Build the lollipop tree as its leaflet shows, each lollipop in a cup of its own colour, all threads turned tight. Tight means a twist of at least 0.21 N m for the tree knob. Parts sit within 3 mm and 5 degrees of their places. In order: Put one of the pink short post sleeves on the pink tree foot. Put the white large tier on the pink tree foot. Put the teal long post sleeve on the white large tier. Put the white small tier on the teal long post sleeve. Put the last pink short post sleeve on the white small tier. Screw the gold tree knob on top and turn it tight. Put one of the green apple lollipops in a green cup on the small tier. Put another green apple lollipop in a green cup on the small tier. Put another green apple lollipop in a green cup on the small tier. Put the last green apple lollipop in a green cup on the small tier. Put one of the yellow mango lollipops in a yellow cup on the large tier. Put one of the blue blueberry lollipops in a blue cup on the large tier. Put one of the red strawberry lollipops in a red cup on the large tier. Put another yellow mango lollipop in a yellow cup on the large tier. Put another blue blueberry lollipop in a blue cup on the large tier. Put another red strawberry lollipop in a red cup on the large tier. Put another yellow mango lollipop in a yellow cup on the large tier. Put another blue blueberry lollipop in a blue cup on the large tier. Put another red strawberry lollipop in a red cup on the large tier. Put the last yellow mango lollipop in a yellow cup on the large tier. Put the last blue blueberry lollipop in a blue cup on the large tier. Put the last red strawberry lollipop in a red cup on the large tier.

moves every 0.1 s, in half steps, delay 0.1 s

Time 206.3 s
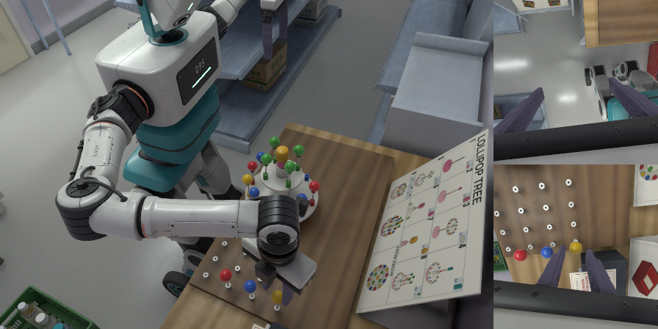C547 R506677327500600501575500434039e432609335 L516642514500600500460500408128e509607582

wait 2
R502512502
R501526504
R502534502
R500534500
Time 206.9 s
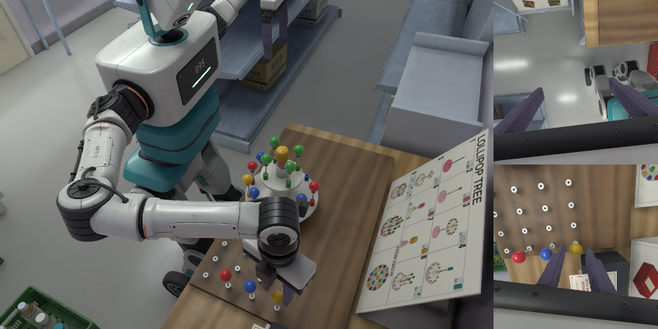C547 R506679327500600501575500434039e432610335 L516642514500600500460500408128e509607582

R500528500
R500520500
R500510500
hold
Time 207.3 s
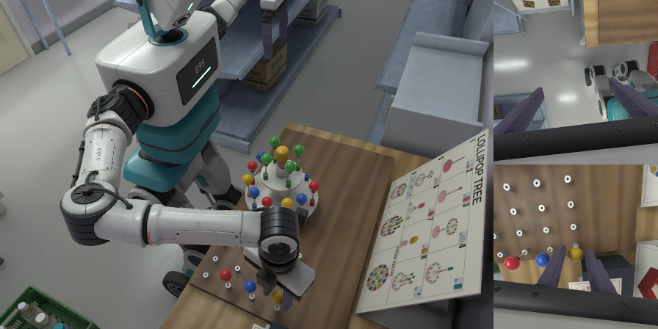C547 R507685328500600501575500434039e432612335 L516642514500600500460500408128e509607582

hold
R500500500500500500482
hold
hold
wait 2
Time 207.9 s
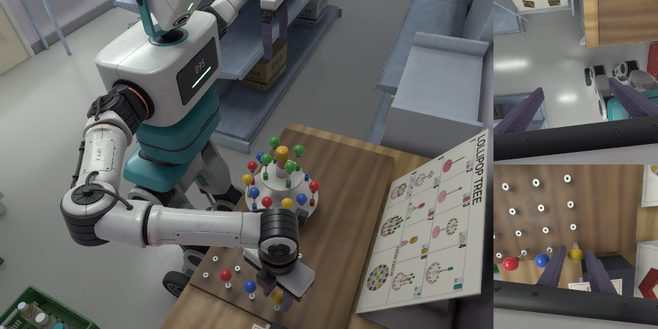C547 R507686327500600501575500434039e432613335 L516642514500600500460500408128e509607582

hold
hold
R500500500500500500494
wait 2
R500478500
R500456502
R502436502498502500500e499470506
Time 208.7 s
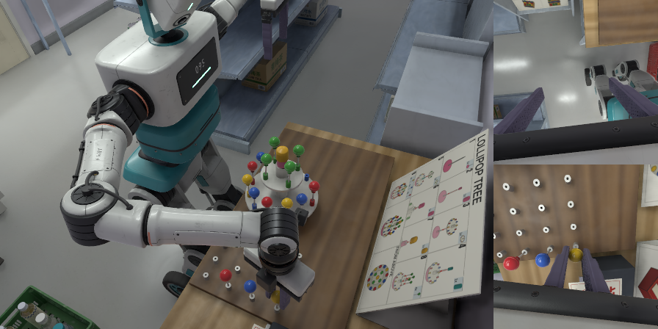C547 R506686327500600501575500434026e432612335 L516642514500600500460500408128e509607582

R505424507500504502500
R518420525500506502500
R530426548500508500500
R543442568500508500500
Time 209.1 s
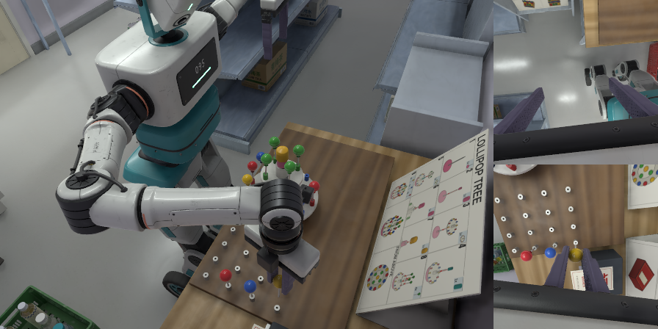C547 R508670329500600500574500432026e434606337 L516642514500600500460500408128e509607582

R551460582500508500500
R556472587500508500500
R556476589500506500500
R553476590502506500500e558474539
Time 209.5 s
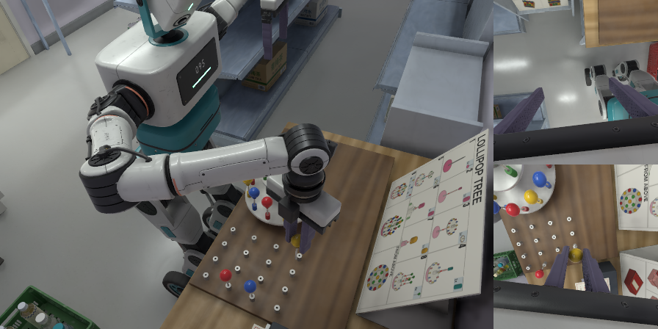C547 R519658347500600500569500427026e445600342 L516642514500600500460500408128e509607582

R551476590502508498500
R549476592500510498500
R547478593500508500500
R540476596500506500500
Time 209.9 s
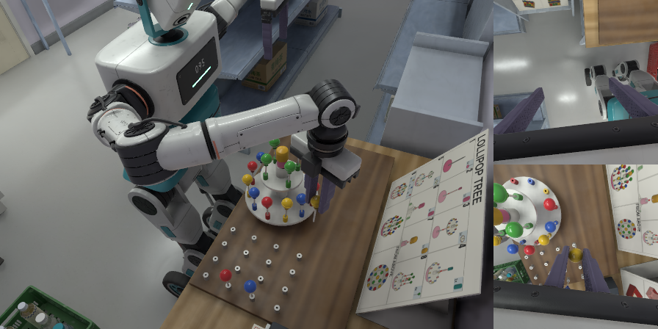C547 R531653368500600500564500423026e458595352 L516642514500600500460500408128e509607582

R532478597
R515480598500504498500
R500490595500506498500e518480536
R491516578502506500500e510490522
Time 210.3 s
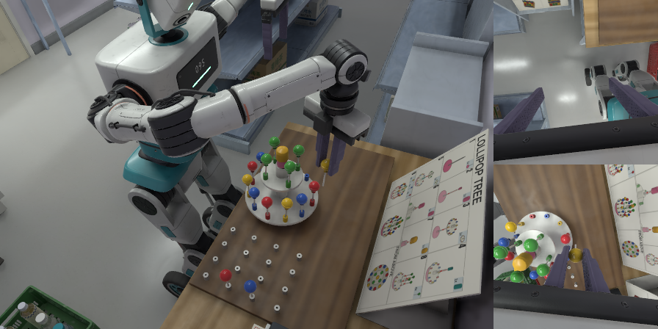C547 R538648387500600500562500421026e468591363 L516642514500600500460500408128e509607582

R490544557502506500500
R495572532502508500500
R498584512
R500570500500504500500
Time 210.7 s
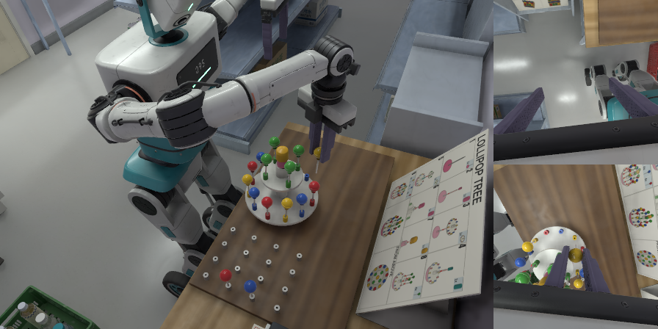C547 R536657403500600500557500418026e471592365 L516642514500600500460500408128e509607582

R500546498
R500522500
hold
hold
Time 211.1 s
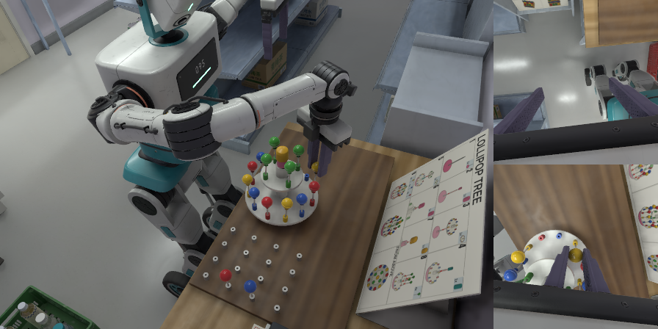C547 R536668403500600500555500417026e472596364 L516642514500600500460500408128e509607582

hold
R500502500502500498500
R502504500
hold
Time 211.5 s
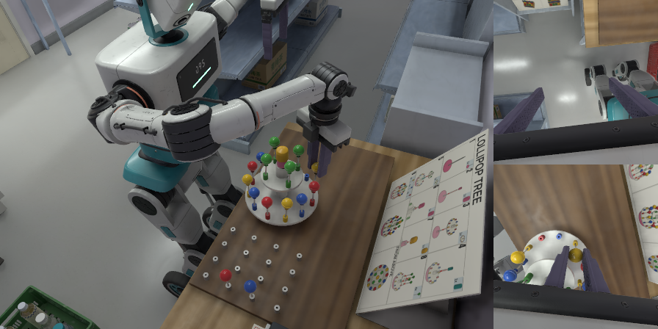C547 R536668403500600500555500417026e472597363 L516642514500600500460500408128e509607582

R502502500
R500508502
R498516500
R498524500
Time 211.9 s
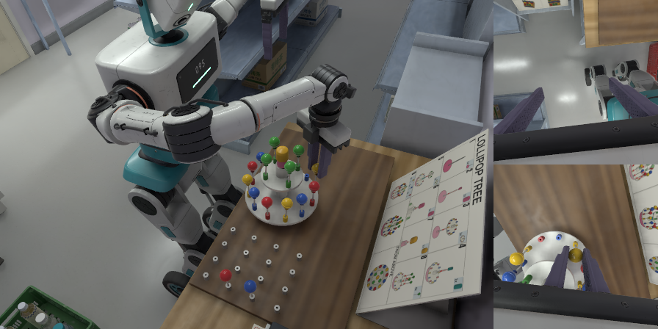C547 R536669403500600501555500417026e472597363 L516642514500600500460500408128e509607582

R500526500
R500516500
hold
hold
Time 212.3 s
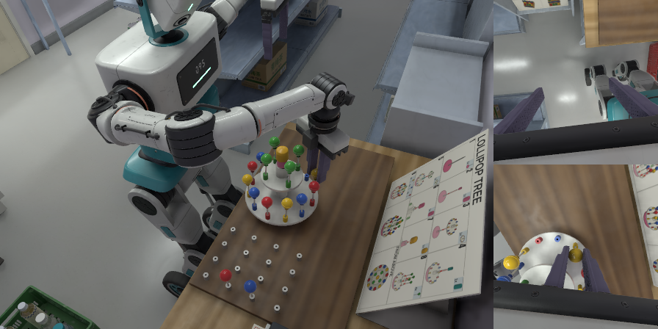C547 R536674403500600501555500417026e472599363 L516642514500600500460500408128e509607582

R500500500
hold
R500500500500500500510
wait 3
R500486500
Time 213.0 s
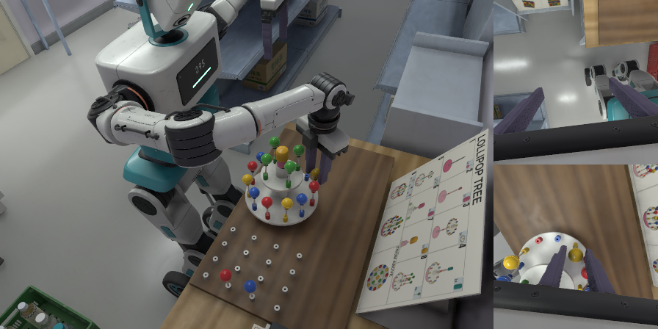C547 R536674403501600501555500417036e472599362 L516642514500600500460500408128e509607582

R500462500
R503440496500498500500
R508428489500496500500
R523438475500494500500
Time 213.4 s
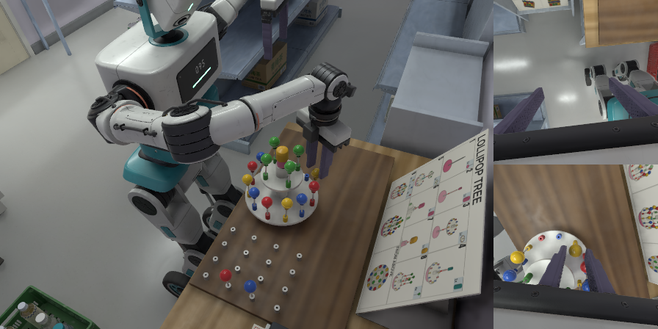C547 R536666402501600501556500417036e471596363 L516642514500600500460500408128e509607582

R542464457500494500500
R540486436500494500503
R516500420498494500500e491504484
R485508410498496500500e466504460
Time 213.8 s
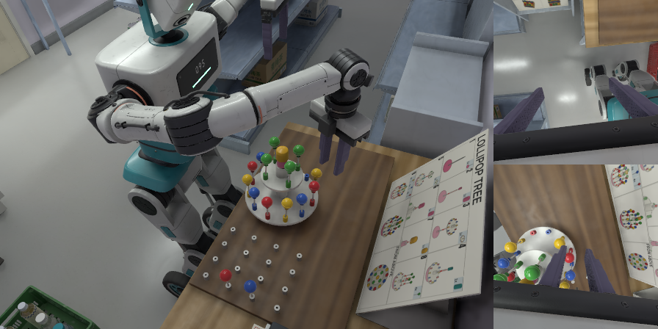C547 R543657393500600501559501420036e473595365 L516642514500600500460500408128e509607582

R457510407500496500500e447504442
R440512411500494500500
R433510415500492500500
R428510421500490500500
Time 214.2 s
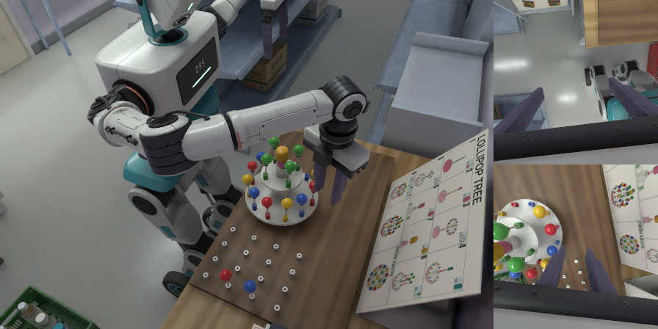C547 R535659373501600501563500422039e462596354 L516642514500600500460500408128e509607582

R424510422498490500500
R422512424498492502500
R421510427500492502500
R421510429502492502500
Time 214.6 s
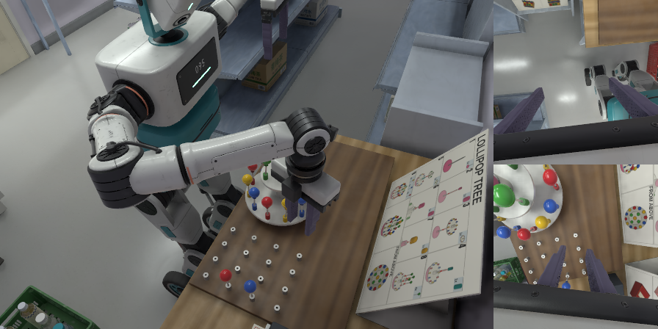C547 R519661356501600500568499427039e444600342 L516642514500600500460500408128e509607582

R419510429500492502500e419520474
R422514434500494502500e422518480
R433518444500494502500
R448530459500494502500
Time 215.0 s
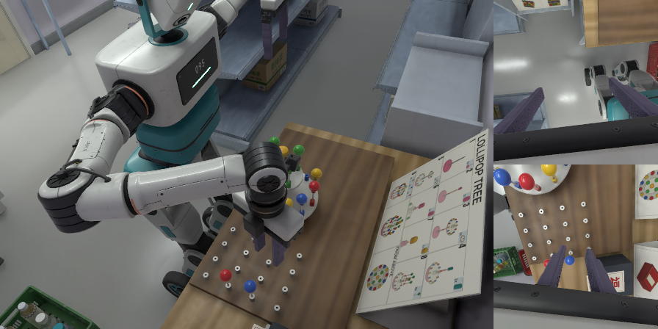C547 R501664340501600501572500431039e425605335 L516642514500600500460500408128e509607582

R466546472500496502500
R482552485500496502500
R493548495
R498532500
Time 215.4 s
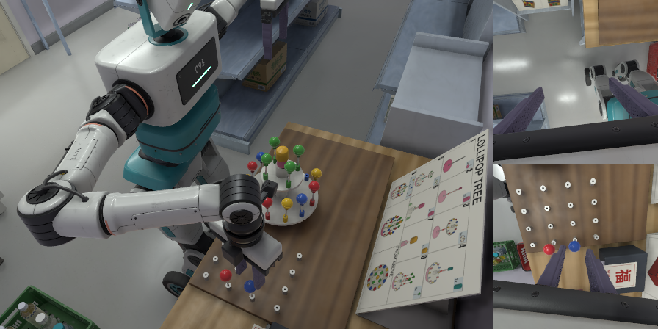C547 R493672334500600501575500433039e417610334 L516642514500600500460500408128e509607582

R500512500
hold
hold
R500512502
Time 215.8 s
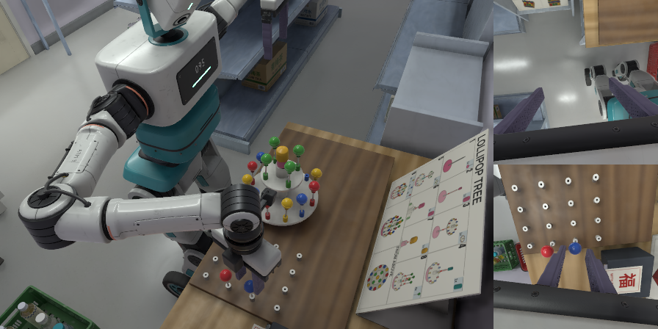C547 R492677333500600501575500434039e417612333 L516642514500600500460500408128e509607582

R499526504
R499532504
R500532502
R500526500
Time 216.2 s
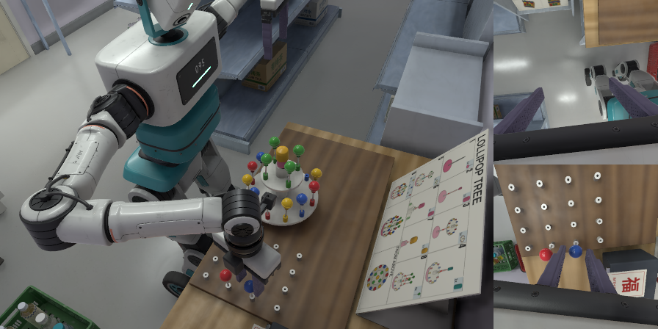C547 R492682334500600501575500434039e417613333 L516642514500600500460500408128e509607582

R500518500
R500510500
hold
hold
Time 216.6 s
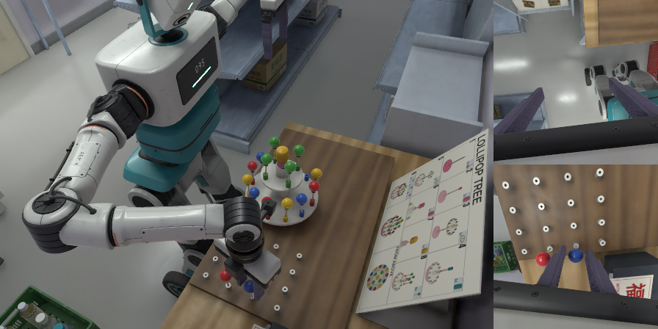C547 R492686334500600501575500434039e417614333 L516642514500600500460500408128e509607582

R500500500500500500482
hold
hold
hold
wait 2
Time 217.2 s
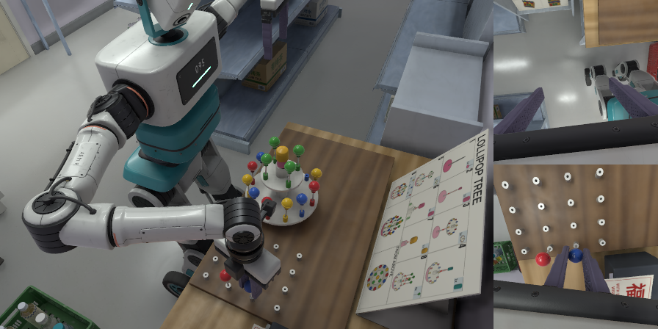C547 R492686334500600501575500434026e417614333 L516642514500600500460500408128e509607582

R500498500500500500494
hold
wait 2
R500482500
R500460500
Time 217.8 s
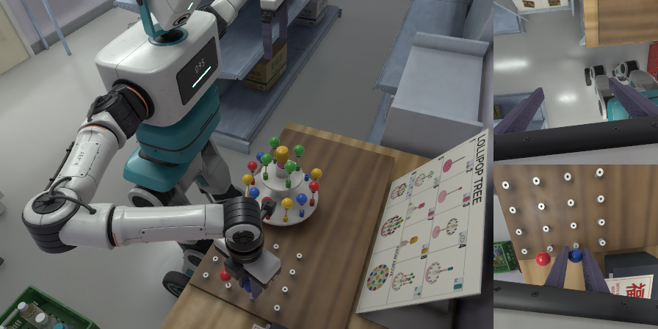C547 R492686334500600501575500434026e417614333 L516642514500600500460500408128e509607582

R502440500500498500500e499478504
R503430505500496500500
R517422519500494500500
R533422534500492500500
